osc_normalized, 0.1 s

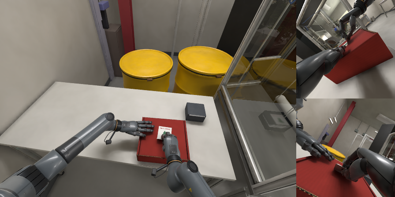R 467 -35 116, 62 20 -76, 77 0 63, 0, tips 17 41 122, 24 53 124, 6 54 124, -13 47 120. L 516 116 50, 15 -35 -92, -21 90 -38, 28, tips 58 -103 74, 33 -143 96, 6 -153 101, -22 -144 97. Base. Head 7 46. Camera 130 10 769, 69 8 -72, 12 -99 0

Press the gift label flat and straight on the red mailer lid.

[0.000, 0.000, 0.000, 0.000, 0.000, 0.000, 0.99, 0.000, 0.000, 0.000, 0.000, 0.000, 0.000, 0.000, 0.000, 0.000, 0.000, 0.000, 0.000, -0.004, 0.001, -0.005, 0.000, 0.000, 0.000, 0.41, 0.000, 0.000, 0.000, 0.000, 0.000, 0.000, 0.000, 0.000, 0.000, 0.000, 0.000, 0.000, 0.000, 0.000, 0.000, 0.000, 0.000]
